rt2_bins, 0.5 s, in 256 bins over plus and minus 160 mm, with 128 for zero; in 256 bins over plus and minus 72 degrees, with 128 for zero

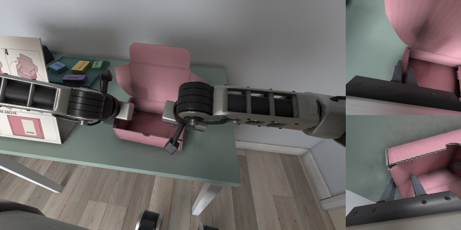R 400 51 50, 41 16 -90, -3 99 16, 40. L 427 238 36, 62 0 -78, -2 -100 -1, 9. Base. Head 12 50. Camera 115 16 433, 63 13 -77, 21 -98 0

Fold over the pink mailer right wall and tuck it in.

0 147 119 119 114 105 122 215 128 128 128 128 128 128 255 128 128 128 128 128
